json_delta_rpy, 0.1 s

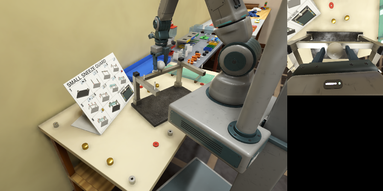R 466 -21 215, 1 -1 -100, 3 -100 1, 68. Base. Camera -186 611 630, 65 -51 -56, -63 -78 -2

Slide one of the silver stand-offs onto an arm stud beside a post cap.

{"arm": {"position": {"x": 2.5, "y": 0.7, "z": 13.7}, "rotation": {"roll": 0.2, "pitch": 0.0, "yaw": 1.0}}}
